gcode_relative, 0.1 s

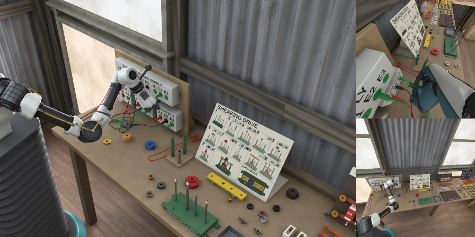R 487 -553 225, 51 7 -85, -35 -89 -29, 1, tips 17 34 106, 19 56 108, 7 45 62, -10 43 56, -22 41 51. Base. Camera -830 -1341 1271, 72 36 -59, 44 -90 0

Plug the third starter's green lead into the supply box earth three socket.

G91 G1 X12.5 Y-4.1 Z-0.6 A0.3 B0.3 C-0.1 S0.0
